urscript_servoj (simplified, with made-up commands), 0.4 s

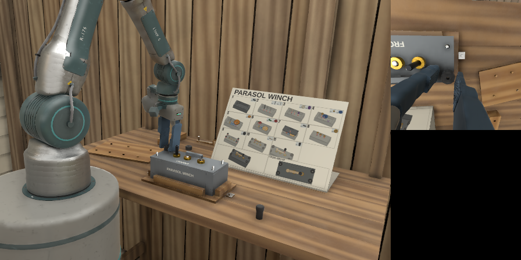R joints -3 15 132 9 32 -1, 417 39 99, 2 9 -100, 7 99 9, 36. Torso joints 169. Base. Camera -322 -802 465, 70 66 -27, 70 -72 4
servoj([-0.0468, 0.2540, 2.3025, 0.1580, 0.5669, -0.0183])
rq_move(153)
set_torso([0.169])
set_base([0.000, 0.000, 0.0000])

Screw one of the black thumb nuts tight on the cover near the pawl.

servoj([-0.0479, 0.2654, 2.2864, 0.1042, 0.6482, -0.9043])
